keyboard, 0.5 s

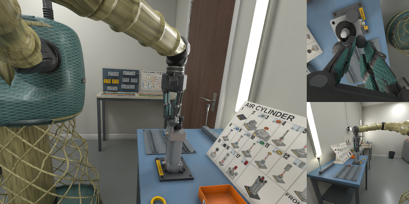R 78 156 514, 0 100 0, -89 0 45, 20. Base. Camera 376, 1 22 97, 100 -6 0

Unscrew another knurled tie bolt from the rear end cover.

> a10 w1 q32 x8
